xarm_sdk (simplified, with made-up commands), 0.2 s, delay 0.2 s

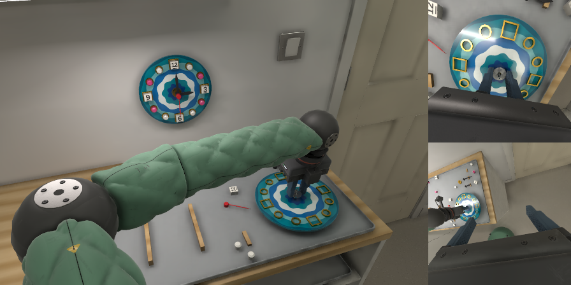R 596 -506 351, 36 10 -93, -17 -97 -17, 110. L 707 -195 52, 12 -2 -99, -19 -98 0, 27. Camera 329 244 583, 73 -38 -57, -47 -88 -2
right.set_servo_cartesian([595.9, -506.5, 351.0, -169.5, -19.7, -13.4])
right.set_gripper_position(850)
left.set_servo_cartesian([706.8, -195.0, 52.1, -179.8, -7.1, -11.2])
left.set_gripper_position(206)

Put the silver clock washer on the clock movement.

right.set_servo_cartesian([595.7, -506.4, 351.1, -169.5, -19.7, -13.4])
left.set_servo_cartesian([706.6, -195.1, 48.1, -179.8, -7.1, -11.2])
left.set_gripper_position(0)
